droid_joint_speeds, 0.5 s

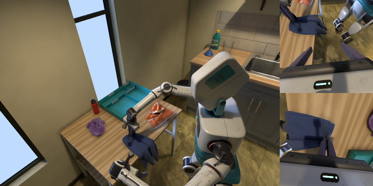R joints 100 2 -122 54 -73 69 -12, 613 -65 57, 15 -9 -98, 86 -48 18, 6. L joints 87 53 -84 77 120 -91 -85, 486 249 140, -19 -50 -85, -94 33 2, 128. Torso joints 331. Base. Camera 287 739 1132, 21 -76 -62, -98 -21 -7

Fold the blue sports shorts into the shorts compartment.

[-0.01, -0.02, -0.03, -0.06, -0.01, -0.02, -0.02, 0.97, 0.00, 0.00, 0.00, 0.00, 0.00, 0.00, 0.00, 0.00, -0.001, 0.000, 0.000, 0.000]
